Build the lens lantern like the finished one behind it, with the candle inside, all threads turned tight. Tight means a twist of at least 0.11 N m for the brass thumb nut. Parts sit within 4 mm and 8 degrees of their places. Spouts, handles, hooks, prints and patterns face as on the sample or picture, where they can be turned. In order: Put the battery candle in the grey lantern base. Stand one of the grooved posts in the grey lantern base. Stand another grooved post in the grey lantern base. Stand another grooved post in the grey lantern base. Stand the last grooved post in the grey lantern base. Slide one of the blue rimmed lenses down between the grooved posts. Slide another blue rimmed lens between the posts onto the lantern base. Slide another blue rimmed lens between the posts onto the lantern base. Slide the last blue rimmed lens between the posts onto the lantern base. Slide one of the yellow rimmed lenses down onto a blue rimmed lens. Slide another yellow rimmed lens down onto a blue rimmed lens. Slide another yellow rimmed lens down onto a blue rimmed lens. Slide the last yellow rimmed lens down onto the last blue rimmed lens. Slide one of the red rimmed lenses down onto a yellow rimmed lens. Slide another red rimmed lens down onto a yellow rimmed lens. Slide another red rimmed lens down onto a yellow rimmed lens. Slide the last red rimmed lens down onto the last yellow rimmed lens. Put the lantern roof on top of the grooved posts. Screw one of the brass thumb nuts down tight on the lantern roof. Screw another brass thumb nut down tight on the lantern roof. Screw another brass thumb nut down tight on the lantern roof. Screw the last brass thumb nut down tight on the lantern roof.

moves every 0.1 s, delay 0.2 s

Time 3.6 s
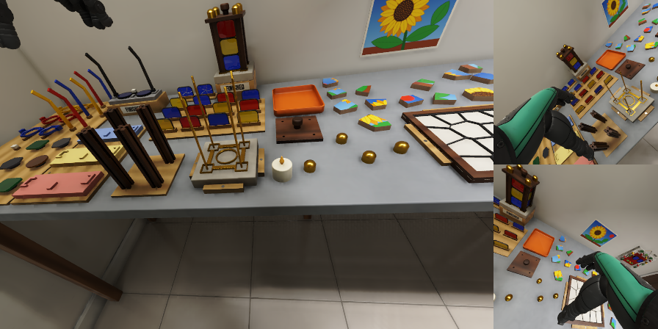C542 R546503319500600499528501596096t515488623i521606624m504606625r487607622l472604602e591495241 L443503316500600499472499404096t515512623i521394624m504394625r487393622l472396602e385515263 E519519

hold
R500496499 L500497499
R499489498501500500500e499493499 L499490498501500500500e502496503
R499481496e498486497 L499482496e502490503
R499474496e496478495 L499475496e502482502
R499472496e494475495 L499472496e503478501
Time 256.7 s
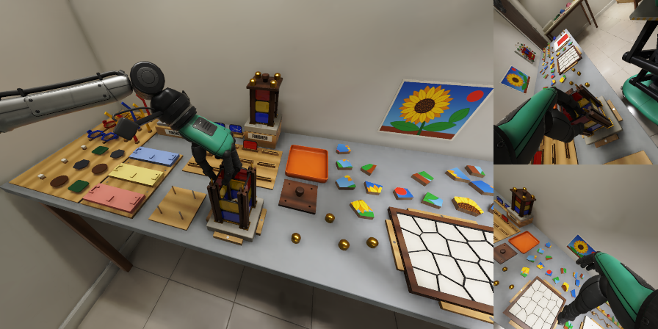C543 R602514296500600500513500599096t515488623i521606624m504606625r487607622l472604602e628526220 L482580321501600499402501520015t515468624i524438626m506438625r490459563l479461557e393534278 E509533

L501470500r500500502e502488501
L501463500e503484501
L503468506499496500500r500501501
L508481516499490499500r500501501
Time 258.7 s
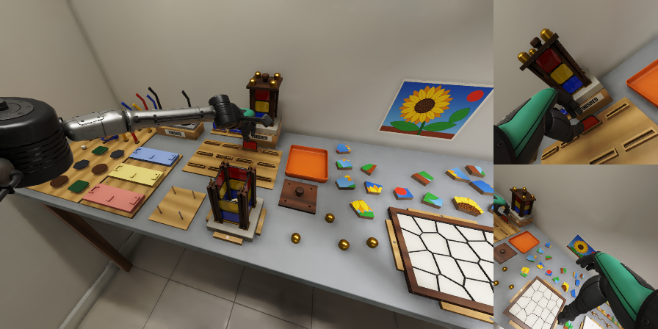C543 R602514296500600500513500599096t515488623i521606624m504606625r487607622l472604602e628526220 L497599387507597525476526406015t515468624i524438626m506438625r490460566l479461559e424540298 E509533

L500500500500500500500
hold
L500500500
hold
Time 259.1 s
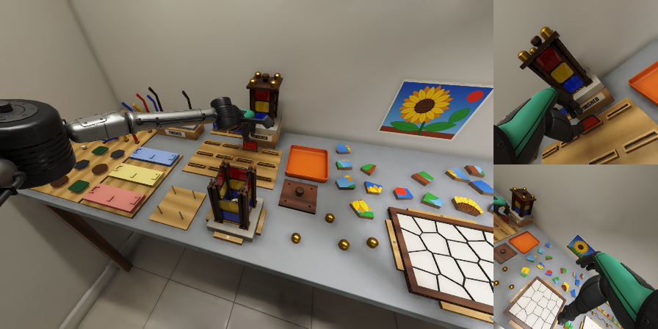C543 R602514296500600500513500599096t515488623i521606624m504606625r487607622l472604602e628526220 L497599387507597525477526406015t515468624i524438626m506438625r490460566l479461559e424540298 E509533

hold
L501506504
L503513508
L503518507
L502517503
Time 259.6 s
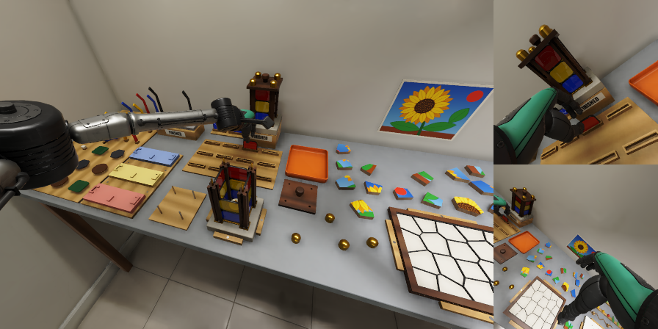C543 R602514296500600500513500599096t515488623i521606624m504606625r487607622l472604602e628526220 L498602389507597525476526406014t515468624i524438626m506439625r490460566l479461559e426542298 E509533

L500512501m500497502
Lm500495502
L500505502
Lm500495501
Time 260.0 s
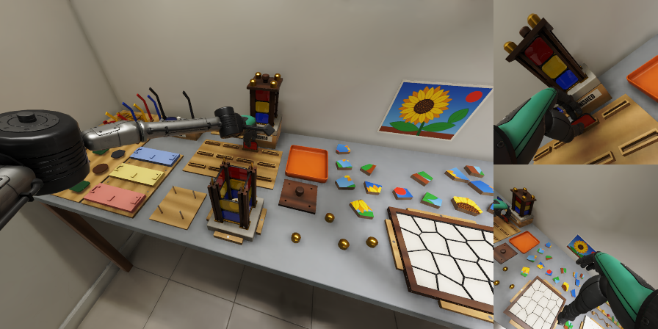C543 R602514296500600500513500599096t515488623i521606624m504606625r487607622l472604602e628526221 L499605390507596526477527407013t515468624i524438626m506441625r490460566l479461559e428544299 E509533

Lm500494501
Lt500495500i500506500m500503501
hold
Lt500495500i500507499m500505500
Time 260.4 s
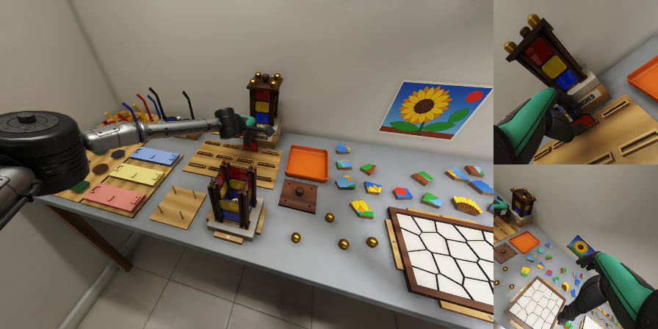C543 R602514296500600500513500599096t515488623i521606624m504606625r487607622l472604602e628526221 L499605390507596527477528407012t515467624i524439626m506441625r490460566l479461559e427545299 E509533

Lt500495500i500507500m500506500
Lt500499500i500503500m500501500
Lt501495498i499502498m500502498r500500499
Lt501491496i498504497m500503497r500500497l500500498
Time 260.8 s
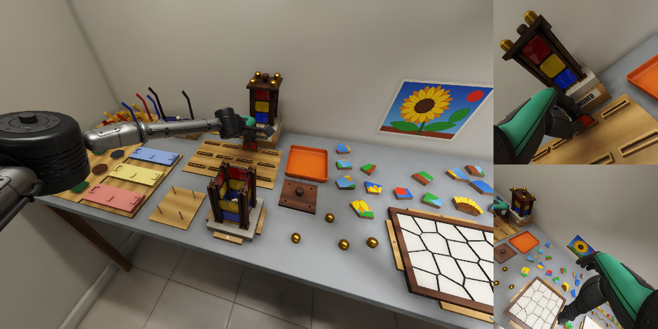C543 R602514296500600500513500599096t515488623i521606624m504606625r487607622l472604602e628526220 L499606390507596526477527406002t515463625i524447627m506446626r490460566l479461559e428544299 E509533

Lt501488496i498504497m500504498l501500497
Lm500504498r500500497
Li499505498m500505498r500500497l501499497
hold
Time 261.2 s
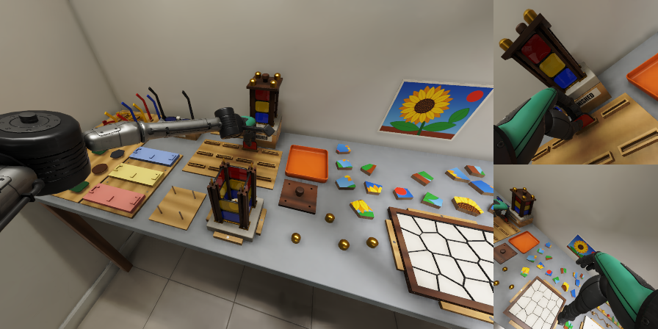C543 R602514296500600500513500599096t515488623i521606624m504606625r487607622l472604602e628526220 L498606389507597525477526406000t515461624i523446625m507446625r491460562l479461556e428544299 E509533

Lr500500497l500500498
L500493501r500500497l500500498e500493501
L500482501
L500466501r499499498l500499498
L499450500
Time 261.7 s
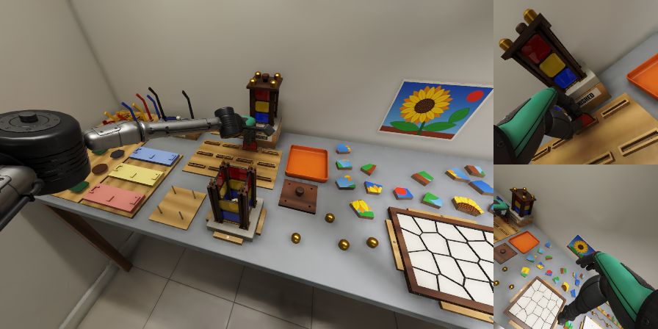C543 R602514296500600500513500599096t515488623i521606624m504606625r487607622l472604602e628526220 L498604389507597525477526406000t515461624i524446625m507446625r491460559l479460553e428542299 E509533

L499439500500499500500e494471498
L500434500m499505497r500499499l500499499e498468498
L500435500
L500437500
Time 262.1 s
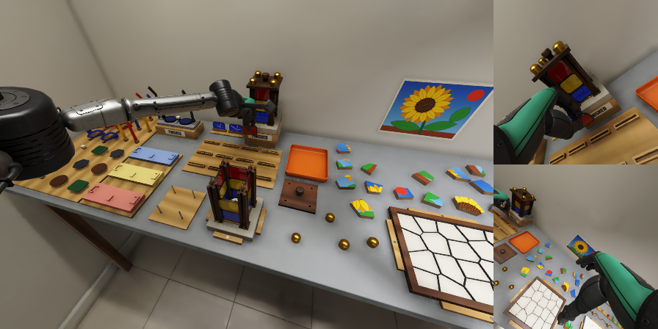C543 R602514296500600500513500599096t515488623i521606624m504606625r487607622l472604602e628526220 L498584389507597525477526406000t515461624i524447625m507446625r490459557l479459552e425531298 E509533

L504443497499506500500r500499499
L513451491499516501500
L522463481498528501500
L529476471497539502500
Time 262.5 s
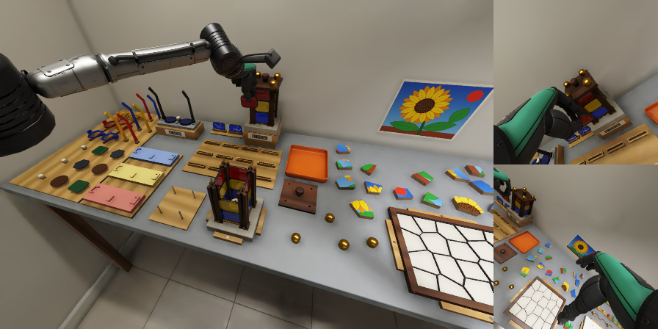C543 R602514296500600500513500599096t515488623i521606624m504606625r487607622l472604602e628526220 L501557388509597523468525409000t515461624i524447625m506447624r490458556l478459551e425524297 E509533

L529486463497546503500
L528494456498549503500
L523499451498549503500e509513505
L518504447498549504500e511512504
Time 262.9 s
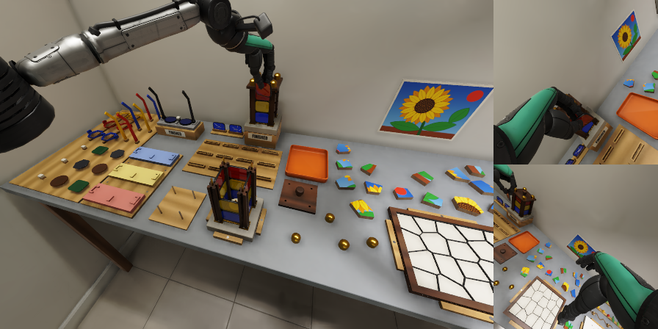C543 R602514296500600500513500599096t515488623i521606624m504606625r487607622l472604602e628526220 L511550376515598513426520436000t515461624i524447625m506447624r490458556l478459551e426527298 E509533

L511506444498549504500e512511504
L504508443498549504500
L497508443499549505500
L490509444500549505500
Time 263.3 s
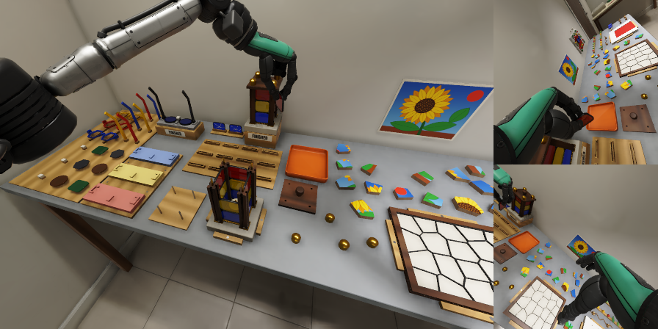C543 R602514296500600500513500599096t515488623i521606624m504606625r487607622l472604602e628526220 L518551354516599501401516497000t515461624i524447625m506447624r490458556l478459551e430531299 E509533

L484509446501549505500e508505502
L477509449501549504500e504503501
L472509453502550504500e502504500
L467510459502550504500e501505500
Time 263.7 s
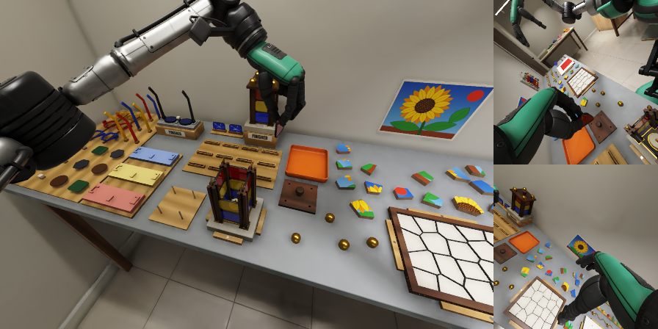C543 R602514296500600500513500599096t515488623i521606624m504606625r487607622l472604602e628526220 L512554329508600495426510567000t515461624i524447625m506447624r490458556l478459551e433533300 E509533

L463510466503550504500e497498499
L460509472503549503500e490480497
L461510480503546502500e484463492
L465513487503539502500e488458491
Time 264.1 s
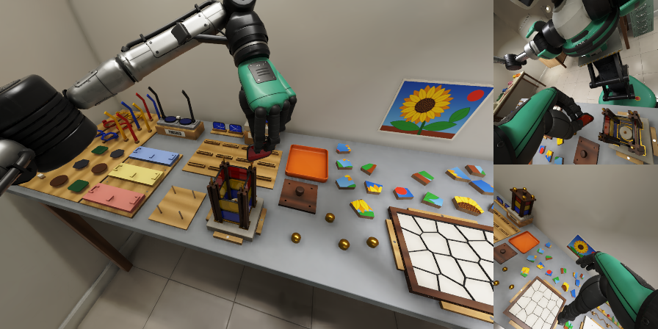C543 R602514296500600500513500599096t515488623i521606624m504606625r487607622l472604602e628526220 L500557316502600496478504597000t515461624i524447625m506447624r490458556l478459551e430531299 E509533

L475516493502528502500e491472492
L486521497501515501500e495492497
L495518500500505501500
L499510501
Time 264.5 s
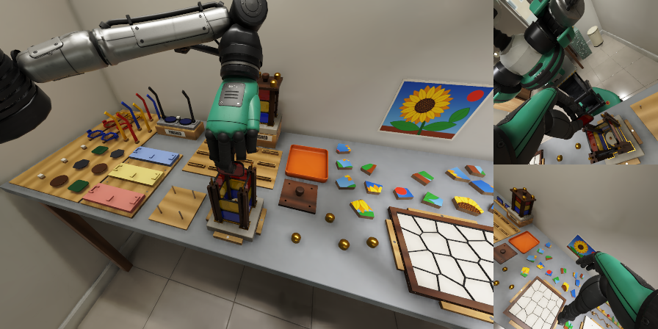C543 R602514296500600500513500599096t515488623i521606624m504606625r487607622l472604602e628526220 L488562311500600499525501597000t515461624i524447625m506447624r490458556l478459551e426520297 E509533

hold
hold
hold
Li499504499m500504499r500499500
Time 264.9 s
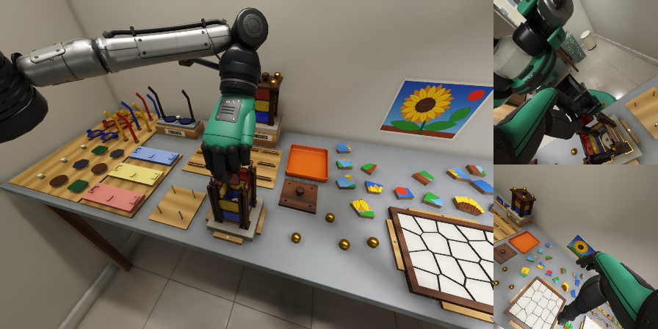C543 R602514296500600500513500599096t515488623i521606624m504606625r487607622l472604602e628526220 L488566311500600499527501596000t515461624i524447625m506447624r490458556l478459551e426521297 E509533

hold
hold
L498503500497501499500
L497507500495502498500
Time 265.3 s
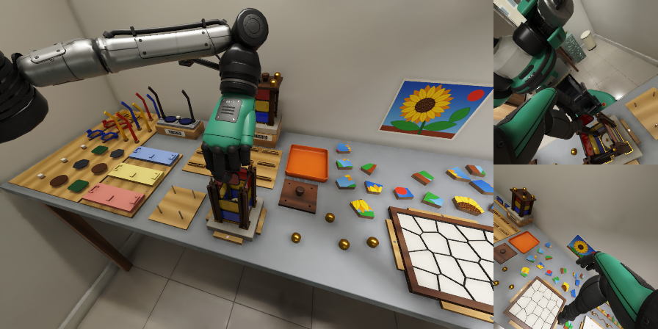C543 R602514296500600500513500599096t515488623i521606624m504606625r487607622l472604602e628526220 L488566311500600499527501596000t515461624i524446626m507447625r490457556l478459551e426521296 E509533

L497510500495502498500
L499510500
L500510500
L500509500
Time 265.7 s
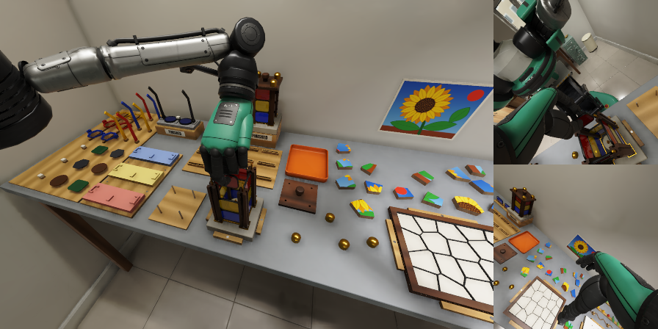C543 R602514296500600500513500599096t515488623i521606624m504606625r487607622l472604602e628526220 L487569311502600494529506596000t515461624i524446626m507447625r490457556l478459551e426524297 E509533

L500506500
hold
hold
hold
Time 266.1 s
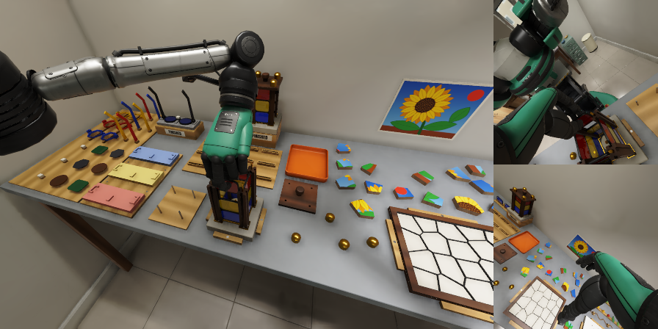C543 R602514296500600500513500599096t515488623i521606624m504606625r487607622l472604602e628526220 L487572311502600494529506596000t515461624i524446626m507447625r490457556l478459551e426526297 E509533

L500507500t500492497i499503498
L500514501t500493498m499504498
L500517501t500494498i500503499m499503498e501504501
L500514501i500502499
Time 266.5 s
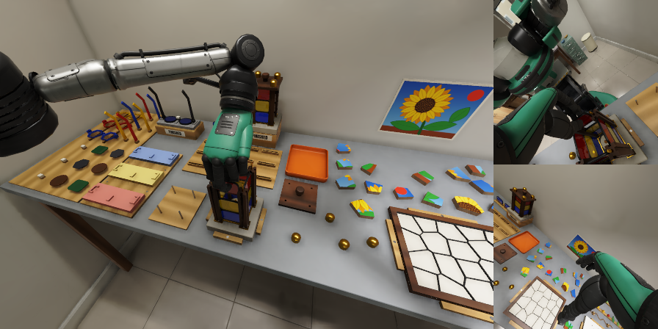C543 R602514296500600500513500599096t515488623i521606624m504606625r487607622l472604602e628526220 L487576311502600494529506595000t515462624i523446625m506447625r490457556l478459551e426527298 E509533

L500508500t500494498m500502499
Li499502499r499500501l500500501
L500500500t500495498
hold
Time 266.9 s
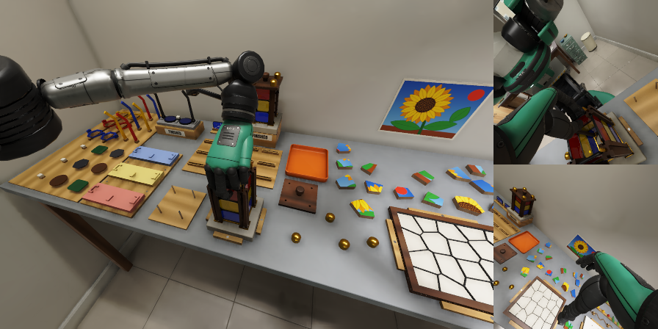C543 R602513296500600500513500599096t515488623i521606624m504606625r487607622l472604602e628526220 L487579311502600494529506596001t515462624i524446625m506446625r490457557l478459552e426528298 E509533

Lr500500501
Lt500495499l501501501
Li500502500
Lt500497500i500501500m500501500
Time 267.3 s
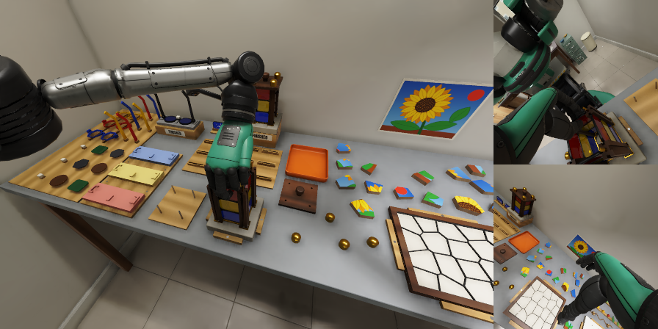C543 R602513296500600500513500599096t515488623i521606624m504606625r487607622l472604602e628526220 L487579311502600494529506596001t515462624i523446625m506446625r490457558l478459553e426528298 E509533

Lt500500499i500500499m500501500r500500499l500499499
Lt500501500i500499500m500499500
Lt500502500i500498500m500498500
Lt500502500i500497500m500497500
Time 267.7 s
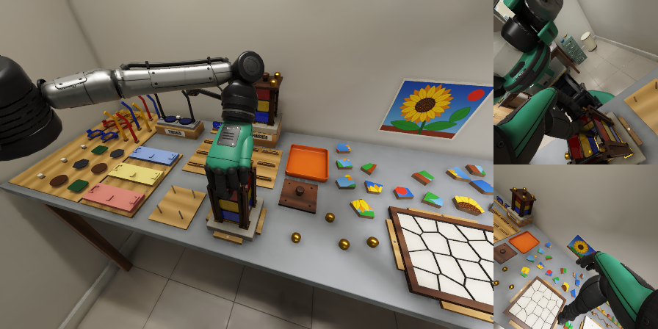C543 R602513296500600500513500599096t515488623i521606624m504606625r487607622l472604602e628526220 L487579311502600494529506596003t515463624i524445625m506446625r490458557l478459552e426528298 E509533

Lt500503500i500497500m500497500
Lt500508500i500491500m500490500r500500503l500502502
Lt500514500i500486500m500485500r500501504l500501503
Lt500513500i500486500m500485500r500501503l501503504
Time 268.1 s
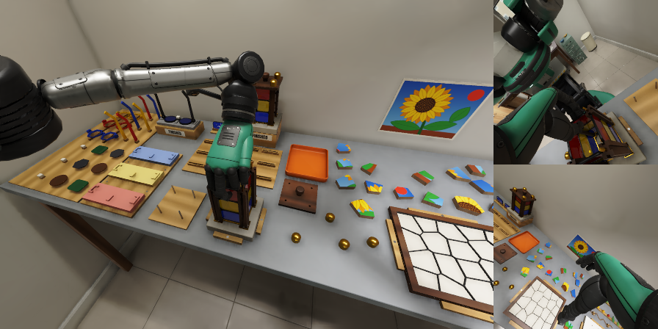C543 R602513296500600500513500599096t515488623i521606624m504606625r487607622l472604602e628526220 L487579311502600494529506596016t515469624i524438625m506438625r490458559l478460553e426528298 E509533

Lr500503504l501502503
Lr500502504l501501503
hold
Lr500500502
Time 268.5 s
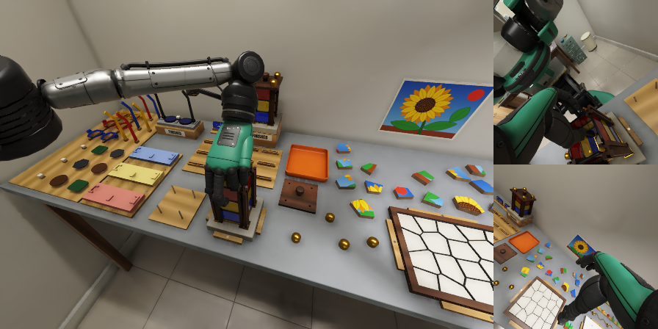C543 R602513296500600500513500599096t515488623i521606624m504606625r487607622l472604602e628526220 L487579311502600494529506596038t514480624i524427625m506426625r490461563l479462557e426528298 E509533

Ll500500501
Lr500499501l500500501
Lr500499501l500500501
L500493500
L500482500
L500472500
L501469499
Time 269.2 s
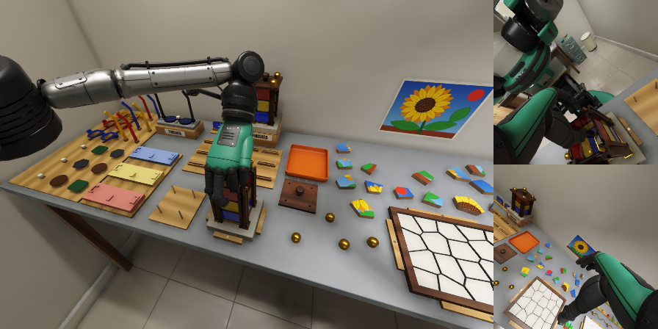C543 R602514296500600500513500599096t515488623i521606624m504606625r487607622l472604602e628526220 L487576311502600494529506596039t514480624i524427625m506426625r490460566l478461559e426527297 E509533

L508477497500493500500e502488498
L520491492500483500500e502494499
L535506489501470500500e504499501
L549515489501460500500e505504502
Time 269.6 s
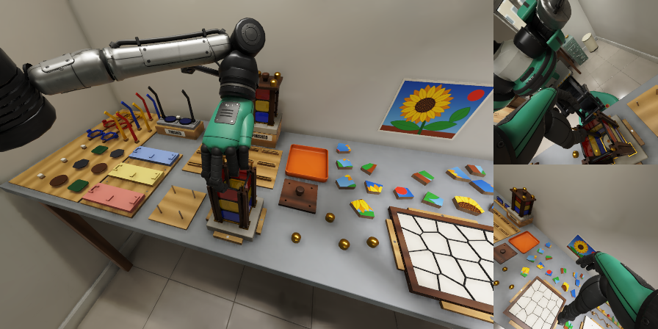C543 R602514296500600500513500599096t515488623i521606624m504606625r487607622l472604602e628526220 L489567311502600494523505597039t514480624i524427625m506426625r490460566l478461559e427523297 E509533

L557518493501452500500e505504502
L559519499500449500500e506503502
L556520506500449499500e504501501
L552519512501449499500e505499501
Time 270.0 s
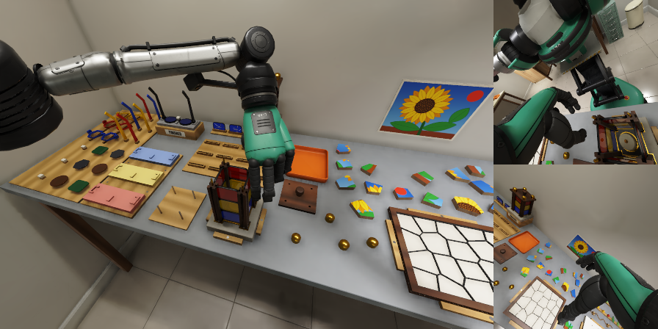C543 R602514296500600500513500599096t515488623i521606624m504606625r487607622l472604602e628526220 L509573308503600497467504594039t514480624i524427625m506426625r490460566l478461559e430524298 E509533

L547519518501449499500e506494500
L542519523501449499500e510487499
L535519527501449499500e514478497
L528519528501449499500e520468493
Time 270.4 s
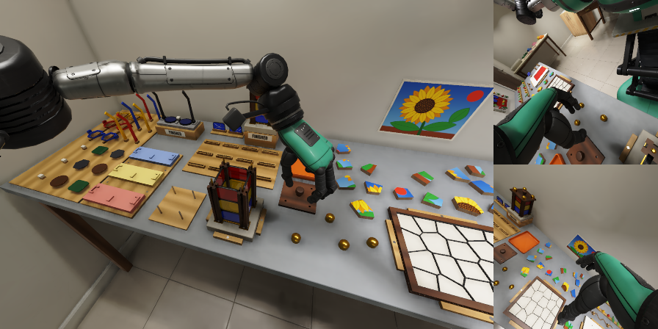C543 R602514296500600500513500599096t515488623i521606624m504606625r487607622l472604602e628526220 L532582315502600500409502542039t514480624i524427625m506426625r490460566l478461559e433522298 E509533

L520519529500449499500e532455487
L513518528500449499500
L506514525501456499500
L500510518501468500500
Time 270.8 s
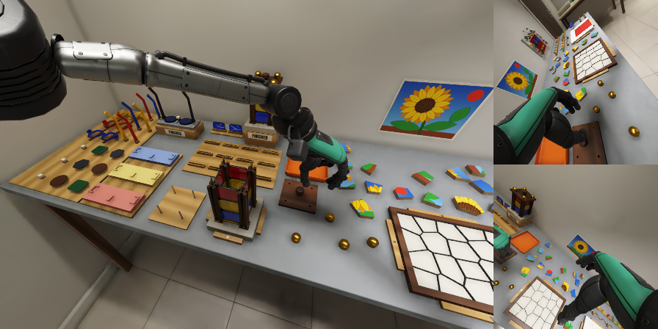C543 R602514296500600500513500599096t515488623i521606624m504606625r487607622l472604602e628526220 L540589325501600500402501481039t514480624i524427625m506426625r490460566l478461559e447505294 E509533

L496507512501478500500
L495506510500481500500e534484478
L495506508500482500500e524493486
L496507507499482501500e515499493
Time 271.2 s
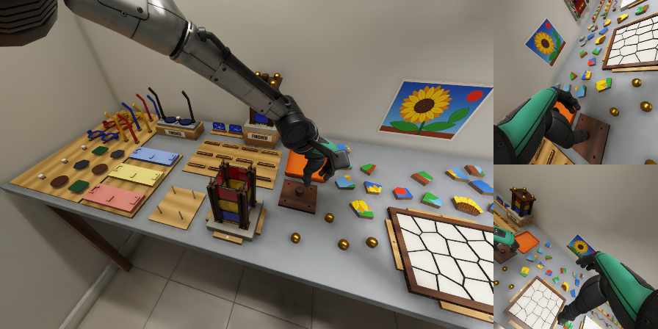C543 R602514296500600500513500599096t515488623i521606624m504606625r487607622l472604602e628526220 L540594332501600501421501439039t514480624i524427625m506426625r490460566l478461559e464493283 E509533

L494510507499477501500e513502496
L492511508499471500500e512504498
L490512507500468500500e508507502
L490515505500472500500e504511507
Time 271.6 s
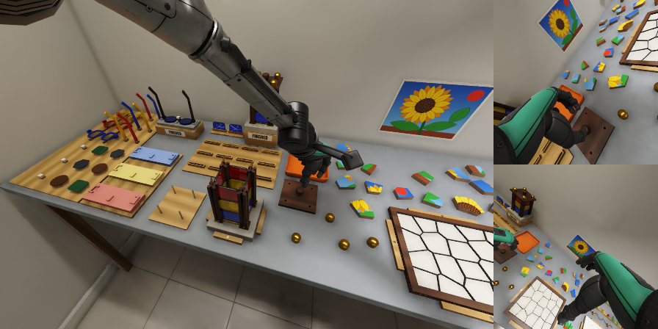C543 R602514296500600500513500599096t515488623i521606624m504606625r487607622l472604602e628526220 L538597335500600500439500420039t514480624i524427625m506426625r490460566l478461559e470493282 E509533

L491518503500478500500e501514510
L495514501500487500500
L498506500500495500500
hold
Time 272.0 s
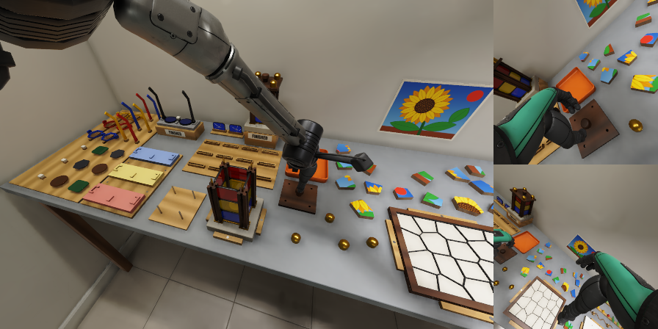C543 R602514296500600500513500599096t515488623i521606624m504606625r487607622l472604602e628526220 L534604337500600500472500404039t514480624i524427625m506426625r490460566l478461559e471498285 E509533

hold
hold
hold
L500506499t501498500i500501500m500502500
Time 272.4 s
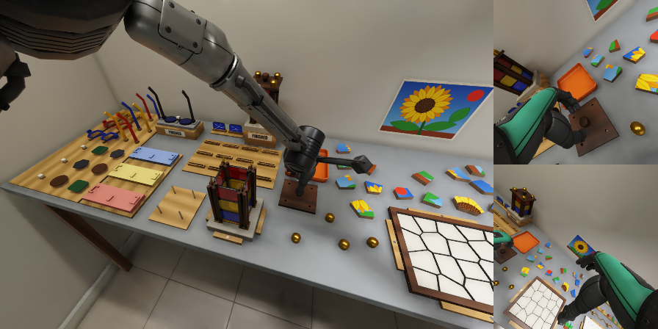C543 R602514296500600500513500599096t515488623i521606624m504606625r487607622l472604602e628526220 L534604337500600500473500404039t514480624i524427625m506426625r490460566l478461559e471498285 E509533

L500512499t501495500i500504500m500505500e499510507
L500515499e496513510
L500513500t500496500i500504500m500505500e496512509
Lt500496500i500504500m500505500
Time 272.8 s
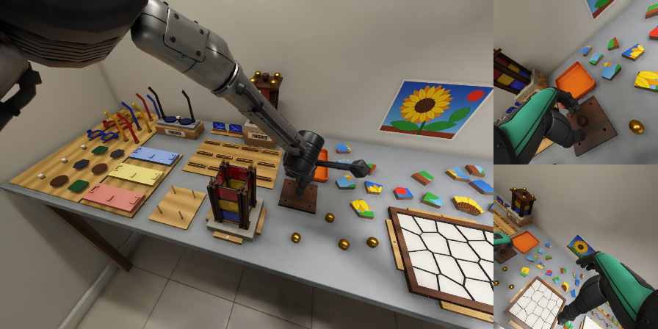C543 R602514296500600500513500599096t515488623i521606624m504606625r487607622l472604602e628526220 L534608337500600500473500404031t515476624i524430625m506431625r490460566l478461559e471501287 E509533

L500503499t500496500i500504500m500505500
Lt500496500i500504500m500505500
L500500499t500496500i500504500m500505500
Lt500496500i500504500m500505500
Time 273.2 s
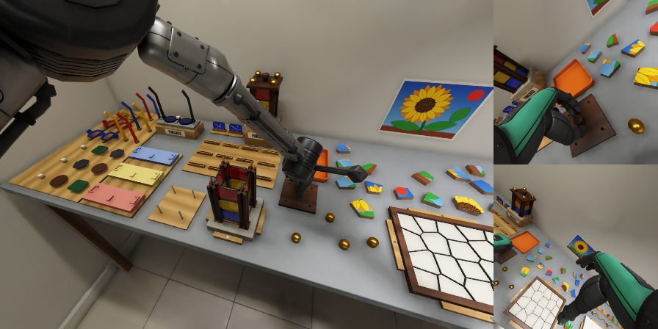C543 R602514296500600500513500599096t515488623i521606624m504606625r487607622l472604602e628526220 L534610337500600500473500404022t515472624i524435625m506436625r490460566l478461559e470503288 E509533

Lt500501500i500504500m500502500
Li500504500m500500499
L500498500t500495499i500501500m500503499
L500488500t501487497i499502499m500506498r500500498l501499499e487498504
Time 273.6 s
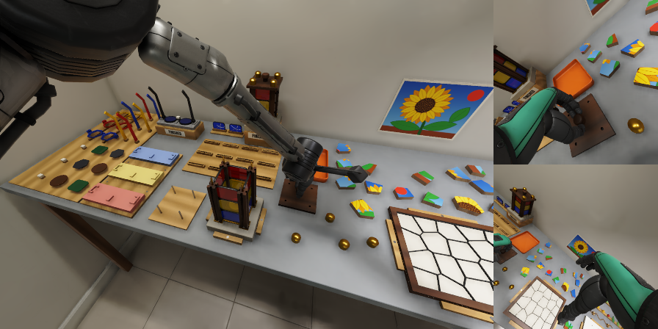C543 R602514296500600500513500599096t515488623i521606624m504606625r487607622l472604602e628526220 L534609337500600500473500404019t515472625i524439625m506439625r490460566l478461559e470503288 E509533

L500474500t501485496i499503498r500500497l501499497e474497508
L500456501i499505498m500506498e463497510
L500442501500500499500t500488497i499507498m499507497r500500497l501500497e456497509
L500434500t500487496i499508498m499508496r500500497e455502509
